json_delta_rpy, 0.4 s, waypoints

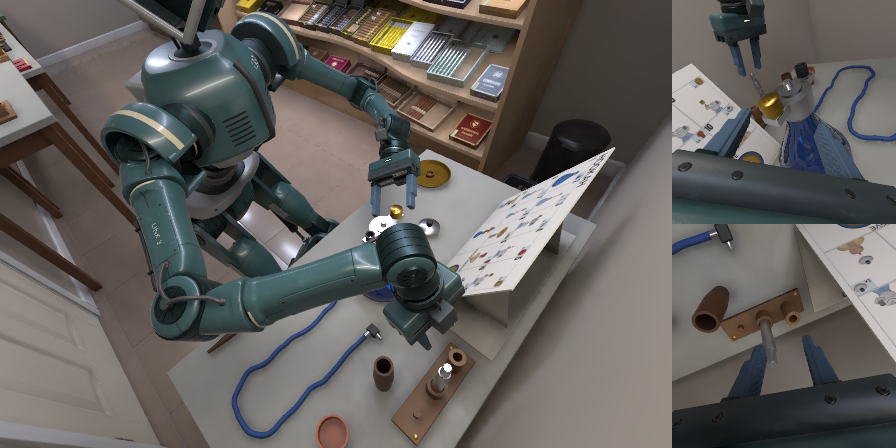R 602 -304 198, 29 2 -96, 50 85 17, 44. L 467 -67 200, 23 -93 -27, -85 -6 -52, 76. Base. Camera 575 -519 722, -31 55 -77, 93 36 -11

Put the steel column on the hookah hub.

{"right": {"position": {"x": 26.8, "y": -35.4, "z": 4.4}, "rotation": {"roll": -1.9, "pitch": 15.1, "yaw": 19.6}}, "left": {"position": {"x": -8.5, "y": 2.8, "z": -24.0}, "rotation": {"roll": -19.6, "pitch": 24.0, "yaw": -5.8}}, "base": {"forward": 0.1, "left": 0.0, "turn_left": 0.0}}
